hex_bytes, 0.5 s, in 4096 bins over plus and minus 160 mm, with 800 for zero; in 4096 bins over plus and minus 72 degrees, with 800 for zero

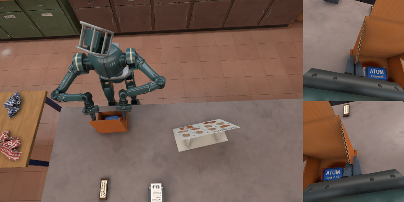R -507 1253 410, 11 75 -66, -99 -1 -17, 2. L -266 1253 425, -3 75 -66, -100 0 5, 2. Base. Camera 1414, -4 91 42, 100 4 0

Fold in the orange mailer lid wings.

71076A8187539388CDFFF7208958228AF94072FFF3800800800
